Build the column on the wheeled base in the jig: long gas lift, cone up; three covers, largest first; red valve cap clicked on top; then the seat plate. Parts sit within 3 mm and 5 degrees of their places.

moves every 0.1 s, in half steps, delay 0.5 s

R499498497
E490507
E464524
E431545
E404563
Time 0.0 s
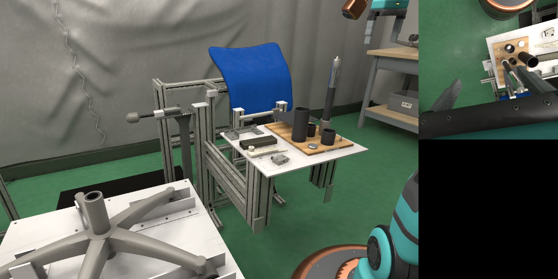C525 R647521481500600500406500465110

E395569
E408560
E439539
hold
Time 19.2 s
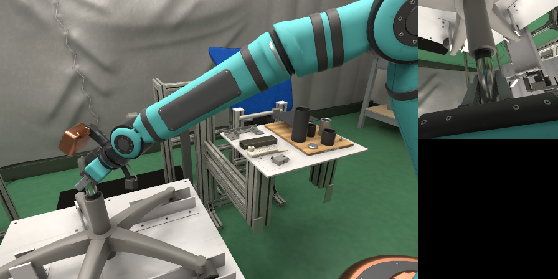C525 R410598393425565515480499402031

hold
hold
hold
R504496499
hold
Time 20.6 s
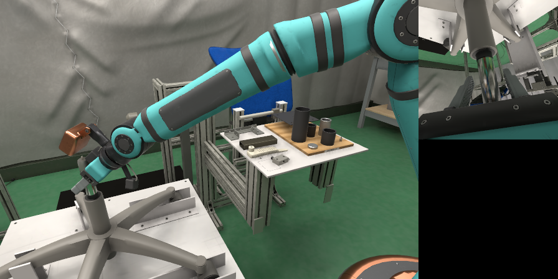C525 R411598393425565515480499402060

R614462530500508500500
R624470543500510500500
R629476553500512500500
R631482555500512500500
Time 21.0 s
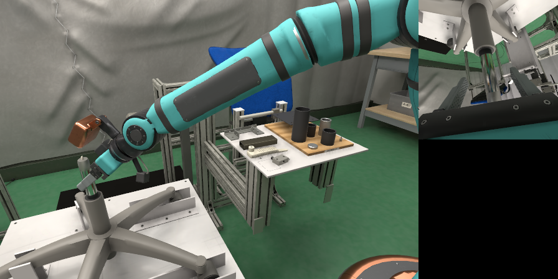C525 R422589391425565515480499402084

R631484557501514498500
R632484556501514498500
R632482556501516498500
R632482558500516500500
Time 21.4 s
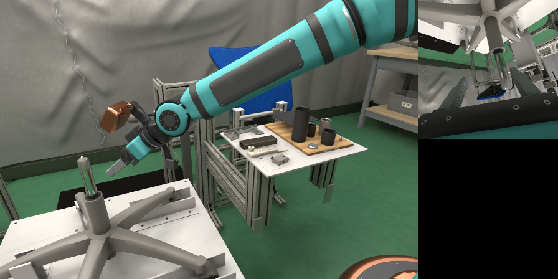C525 R443584398426564519475499403084

R631482558500516500500
R631484560500518500500
R632484559502518499500
R632484558502520499500
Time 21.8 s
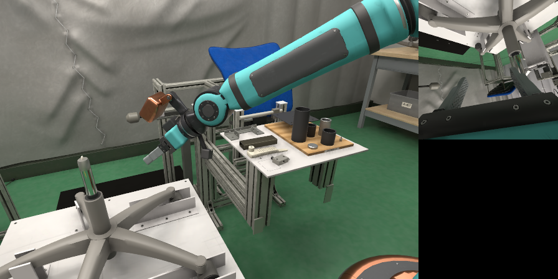C525 R465582407428564525467500406084

R633482559501520497500
R632482559499522498500
R634482560499522498500
R633482559500524500500
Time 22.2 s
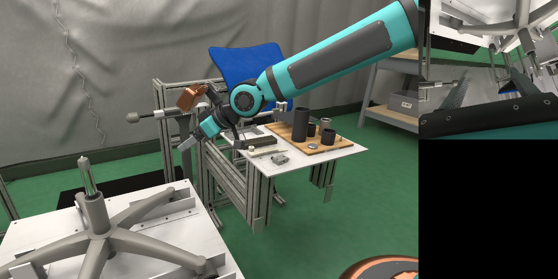C525 R488579417430564532458499409084

R634482560502524499500
R634482560502526499500
R635484560502526499500
R636482561502528499500
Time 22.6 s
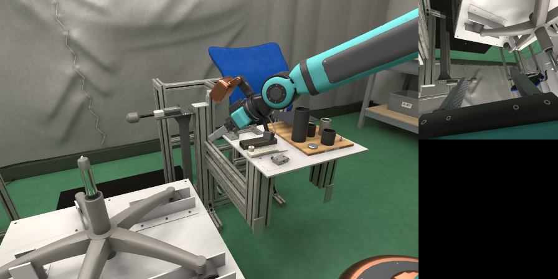C525 R510576427435564540447499415084

R635482561502528499500
R636482560501530499500
R635484560501530499500
R637482562501532499500
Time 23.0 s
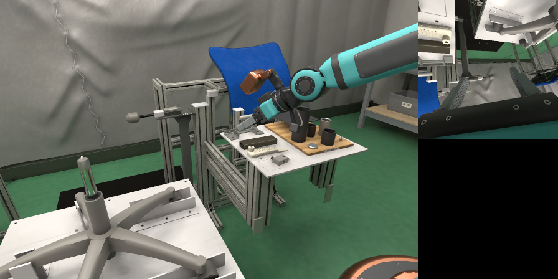C525 R533574438441564549436499423084

R637484561501532498500
R635486564501534498500
R632492569501534498500
R625498575501534498500
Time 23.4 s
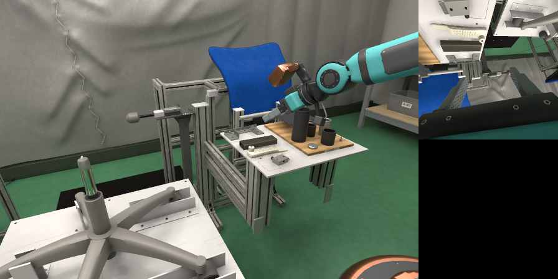C525 R556571448450564558424499435084

R602512579501528498500
R576524581501522498500
R541532569501514498500
R515530552
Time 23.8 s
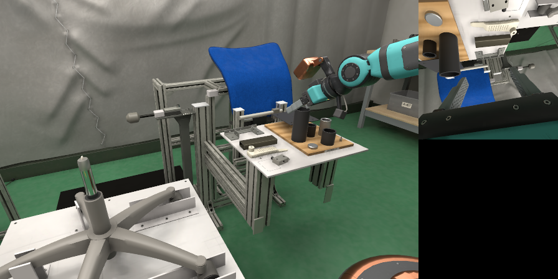C525 R579569459462564567413499451084

R502518529
R499508513
hold
hold
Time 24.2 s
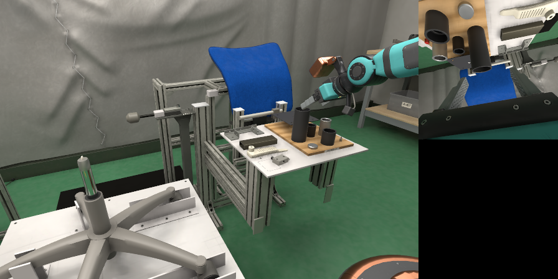C525 R593573472471564571407499463084

hold
hold
hold
hold
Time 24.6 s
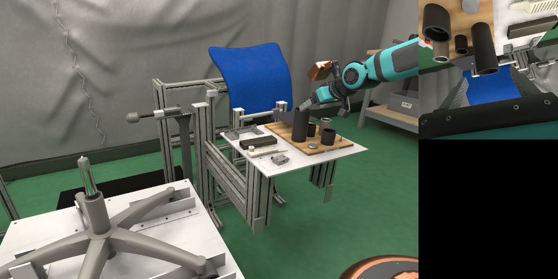C525 R594576476472564572407500464084

R498498499
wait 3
R499508508
R497518518
R496528528
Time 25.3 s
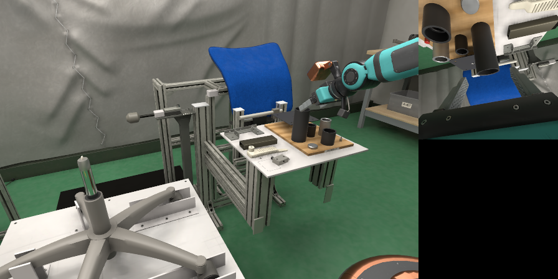C525 R593576476473564572407500464084

R492530531
R490528532
R489528534
R487528534
R488528532
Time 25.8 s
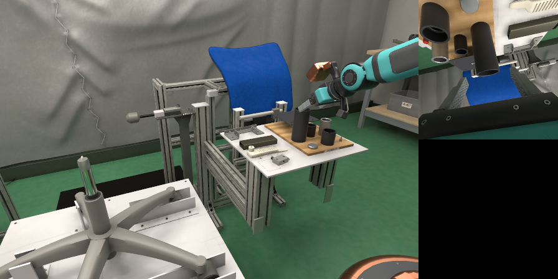C525 R593578478473564572407500464084

R489526530
R490522526
R494516517
R497506507
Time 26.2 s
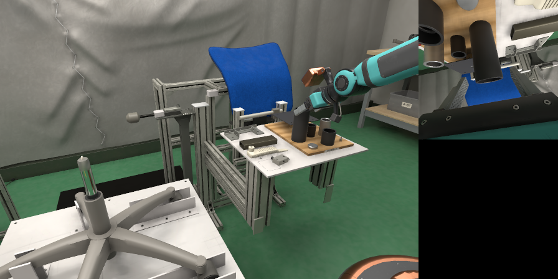C525 R591583484473564572407500464084

hold
hold
R501498498500500500460
R501498498500500500460
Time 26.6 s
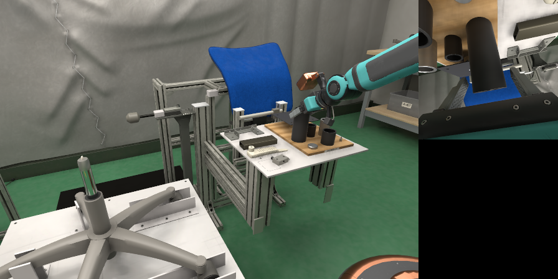C525 R589588489473564572407500464084

R501498498500500500460
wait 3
R501498498500500500460
R501498498500500500490
R501498498500500500490
